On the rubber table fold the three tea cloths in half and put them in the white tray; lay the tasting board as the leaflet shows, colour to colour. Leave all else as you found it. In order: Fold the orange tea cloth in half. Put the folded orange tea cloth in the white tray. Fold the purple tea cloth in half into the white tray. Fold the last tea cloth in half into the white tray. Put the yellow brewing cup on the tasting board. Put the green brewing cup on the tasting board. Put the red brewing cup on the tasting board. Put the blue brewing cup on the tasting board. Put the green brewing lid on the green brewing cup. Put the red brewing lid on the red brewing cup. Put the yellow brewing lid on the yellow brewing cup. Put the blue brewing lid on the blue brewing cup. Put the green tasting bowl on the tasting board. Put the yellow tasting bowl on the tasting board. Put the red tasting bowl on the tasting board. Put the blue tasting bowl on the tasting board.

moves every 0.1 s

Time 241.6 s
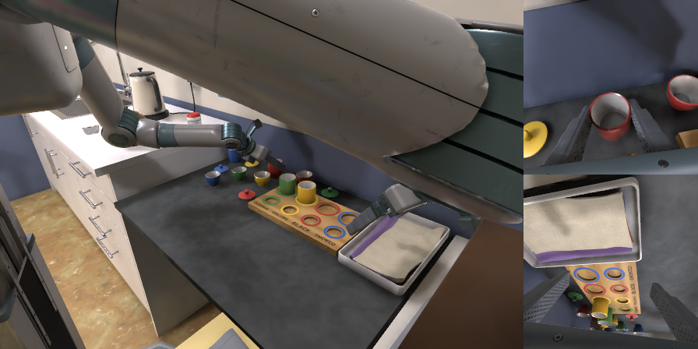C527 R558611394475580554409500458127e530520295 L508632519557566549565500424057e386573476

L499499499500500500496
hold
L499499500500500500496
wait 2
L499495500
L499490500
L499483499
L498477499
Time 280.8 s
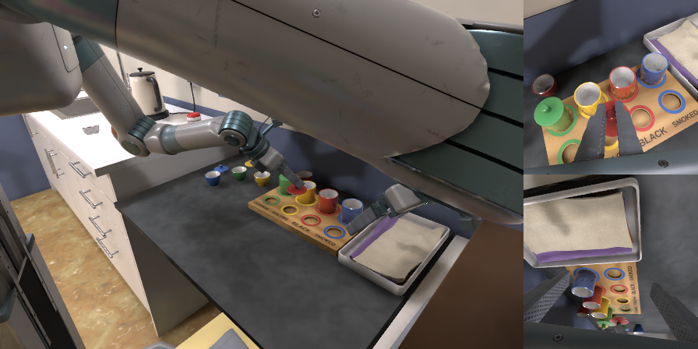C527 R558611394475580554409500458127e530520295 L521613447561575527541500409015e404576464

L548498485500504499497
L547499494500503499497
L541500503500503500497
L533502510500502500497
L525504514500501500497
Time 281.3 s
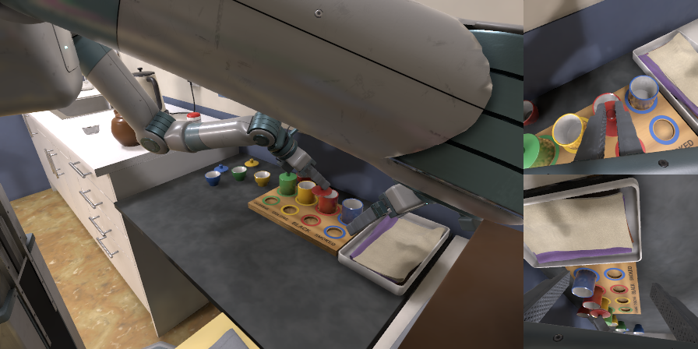C527 R558611394475580554409500458127e530520295 L541614445562574525537501407015e419573460

L519505514500501499497
L513505511
L508503508500500500497
L504500505500500500497
hold
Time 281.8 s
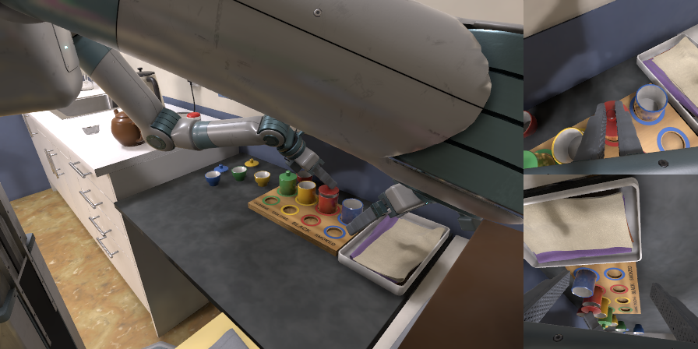C527 R558611394475580554409500458127e530520295 L546615449562574525536500407015e423571461

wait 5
L498499501500500500497
L498499501500500500497
L498499501500500500497
L498499500500500500497
L499499500500500500497
L499499500499500499497
L499499500499500499497e503498503
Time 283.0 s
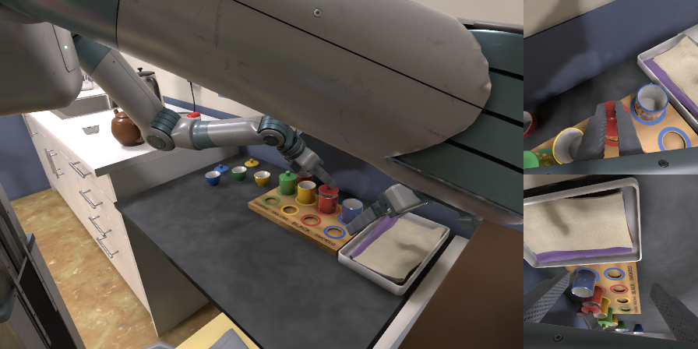C527 R558611394475580554409500458127e530520295 L545615449562574524536500407015e423571461

L498499501500500500497
L499498501500500500500
L499499500500500500497
L499499500500500500497
L499499500500500500497
L498499500500500500497
L499500500500500500497
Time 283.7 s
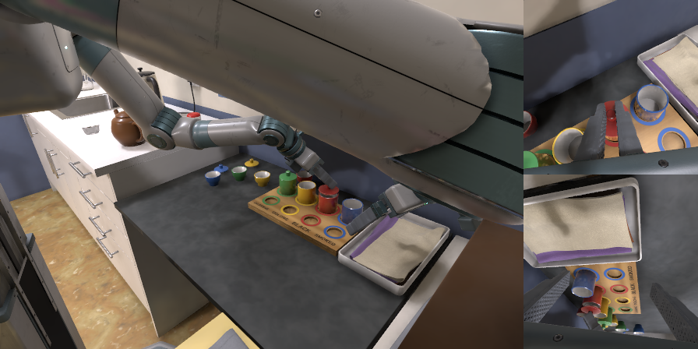C527 R558611394475580554409500458127e530520295 L545615449562574524536500407015e423571462

L499503501500500500497
L499505501500500500497
L499507501500500500497
L499507500500500499497
L499505500500500499497
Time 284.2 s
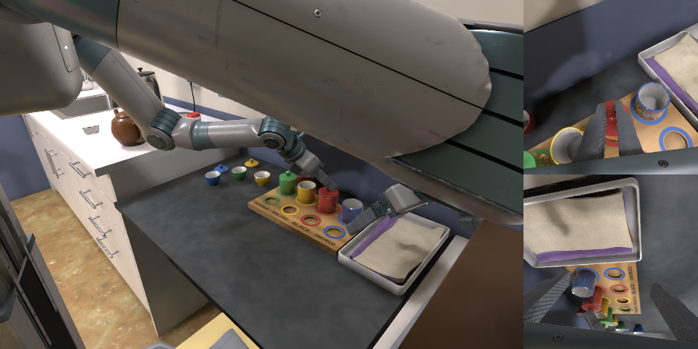C527 R558611394475580554409500458127e530520295 L546618449562575524536500407015e423571461

L498503500500500500497
L498501500500500500497
L498500500500500500497
hold
L499499501
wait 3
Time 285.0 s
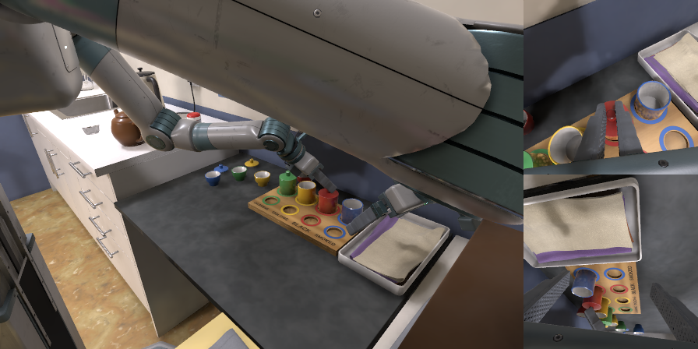C527 R558611394475580554409500458127e530520295 L546619449562574524536500407015e423572461

L499499501500500500521
hold
hold
hold
L497496499
L495491498
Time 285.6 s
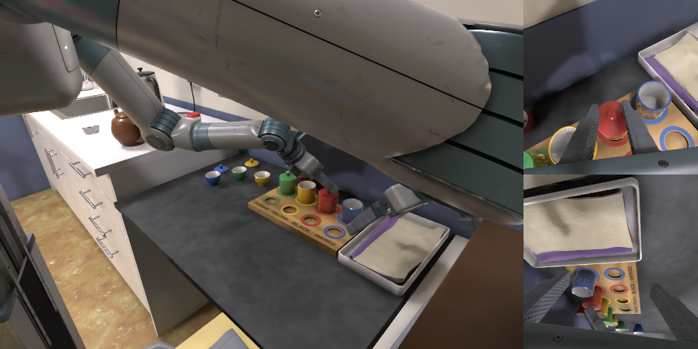C527 R558611394475580554409500458127e530520295 L546619449562574524536500407036e423572461

L492485497
L489478496
L483477496
L476482497500498500500
L465490501500496500500
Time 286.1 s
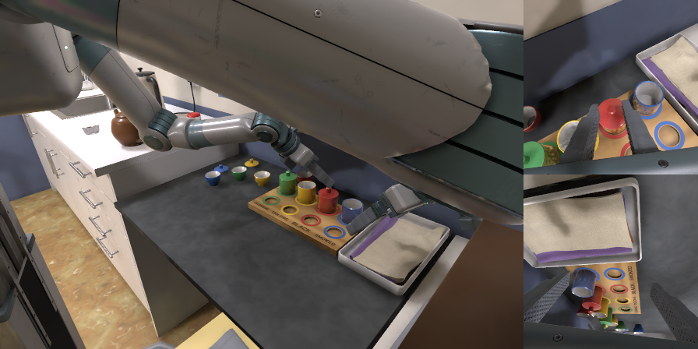C527 R558611394475580554409500458127e530520295 L541612447562574525537500407036e420572462

L454496506500495499500e466509508
L444499512501494499500e456509512
L438501519501494499500
L438501525501493499500
L442502531500493499500
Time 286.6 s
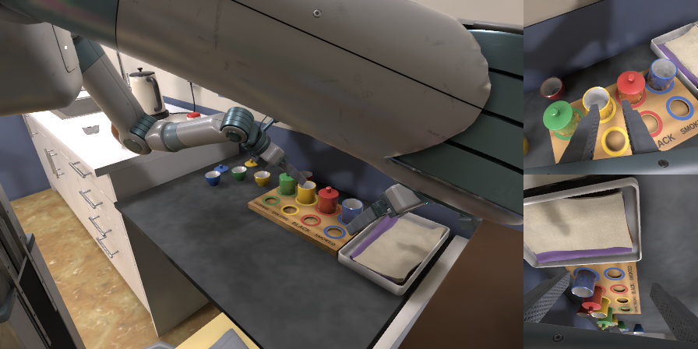C527 R558611394475580554409500458127e530520295 L522611451561574529543500410036e402576467

L448502536500493500500
L454503540500493500500e458493523
L460503545501493500500e462490525
L463505548501493499500e464488525
L466505551501492499500e465487524
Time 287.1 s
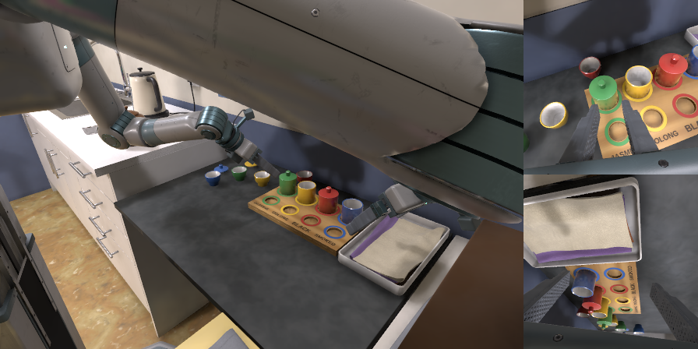C527 R558611394475580554409500458127e530520295 L501612469558573536552500415036e383573476

L467507552501492499500
L469507554501492500500
L471508555501493500500
L472508555500493500500
L475508555500493499500e477483521
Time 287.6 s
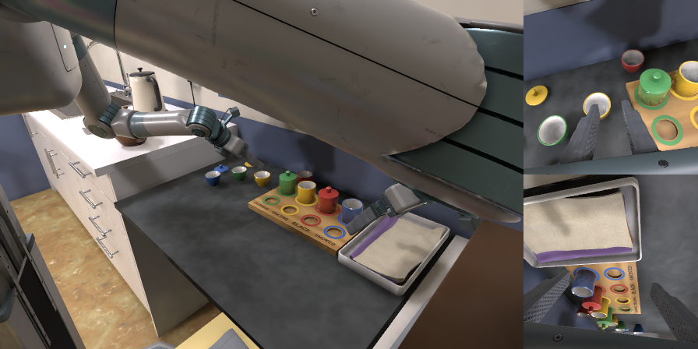C527 R558611394475580554409500458127e530520295 L489616490554573542561501421036e370567484

L477509554500492499500e480484519
L479509554501492499500e485485517
L482510554501492499500e489487515
L485511555501492499500
L489511555501492499500
